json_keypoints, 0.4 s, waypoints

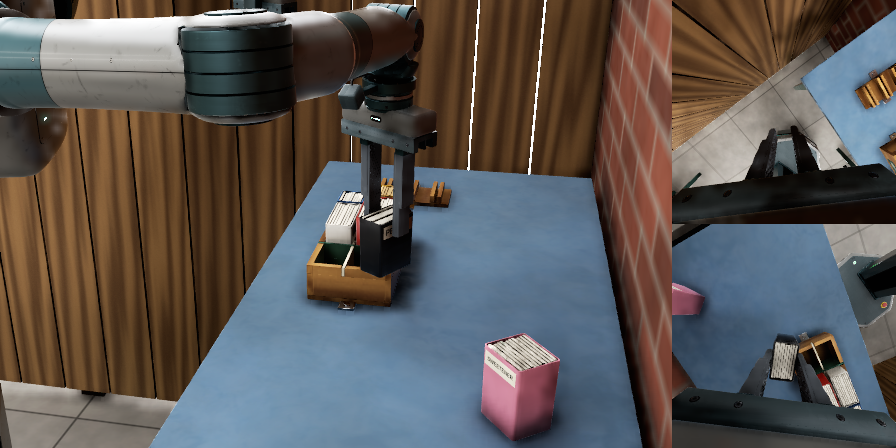R 605 -204 149, 0 0 -100, -65 76 -1, 41. L 450 451 208, 0 0 -100, 72 -69 0, 26. Base. Camera 443 -1302 627, 8 91 -40, 100 -8 0
{"right": {"points": [604.1, -203.6, 269.1, 624.3, -227.5, 149.3, 584.8, -180.6, 148.9]}, "left": {"points": [449.8, 451.0, 327.9, 466.3, 435.0, 207.9, 432.8, 466.8, 207.9]}, "base": [0.0, 0.0, 0.000]}

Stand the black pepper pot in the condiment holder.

{"right": {"points": [539.0, -111.3, 260.4, 565.3, -119.2, 140.4, 512.0, -103.2, 140.5]}, "left": {"points": [449.6, 451.2, 328.0, 466.2, 435.1, 208.0, 432.7, 466.9, 208.0]}}
